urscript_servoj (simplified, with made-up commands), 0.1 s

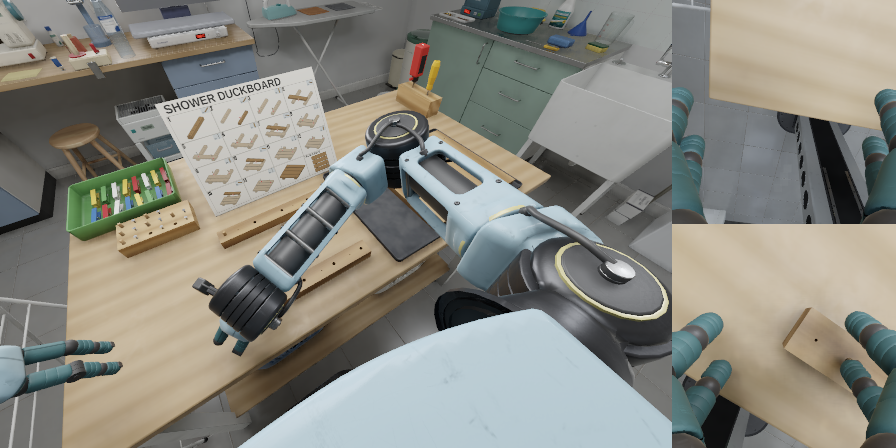R joints 85 19 -104 128 -127 80 -11, 331 31 56, 35 16 -92, 56 -82 7, 78, tips 19 -47 131, 19 47 131, -19 49 130, -19 -47 131. L joints 98 83 -92 138 -85 93 -23, 326 273 154, 1 0 -100, 20 -98 0, 112, tips 19 66 131, 19 -66 131, -19 -66 131, -19 66 131. Torso joints 737. Base. Head -32 53. Camera 110 -36 550, 51 -33 -79, -54 -84 0
right: servoj([1.4766, 0.3278, -1.8144, 2.2280, -2.2112, 1.3894, -0.1857])
right: rq_move(78)
right: set_thumb([0.019, -0.047, 0.131])
right: set_index([0.019, 0.047, 0.131])
right: set_middle([-0.019, 0.049, 0.130])
right: set_ring([-0.019, -0.047, 0.131])
left: servoj([1.7139, 1.4408, -1.6047, 2.4100, -1.4818, 1.6292, -0.3978])
left: rq_move(0)
left: set_thumb([0.019, 0.066, 0.131])
left: set_index([0.019, -0.066, 0.131])
left: set_middle([-0.019, -0.066, 0.131])
left: set_ring([-0.019, 0.066, 0.131])
set_torso([0.737])
set_base([0.000, 0.000, 0.0000])
set_head([-0.5662, 0.9181])

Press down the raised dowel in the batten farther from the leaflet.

right: servoj([1.4672, 0.3865, -1.8007, 2.2519, -2.2116, 1.3272, -0.1999])
right: set_thumb([0.019, -0.047, 0.132])
right: set_index([0.019, 0.047, 0.132])
right: set_middle([-0.019, 0.043, 0.134])
left: servoj([1.7167, 1.4352, -1.6022, 2.4043, -1.4766, 1.6333, -0.3975])
set_torso([0.736])
set_base([0.000, 0.000, -0.0006])
